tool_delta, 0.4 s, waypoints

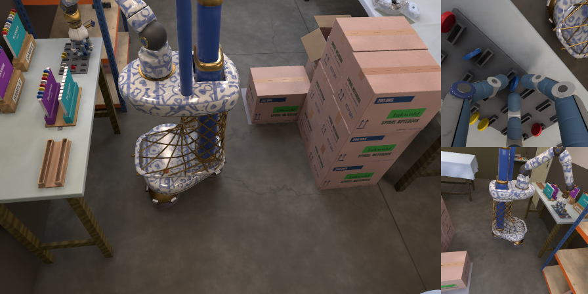R -620 1119 1388, 1 100 0, 36 -1 -93, 20, tips 0 -18 147, 16 9 146, -16 9 146. Base. Camera 1915, 4 80 59, 100 -6 0

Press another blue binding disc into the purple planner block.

R500500500500500500491t500505500i496498500m504498500 B500500500
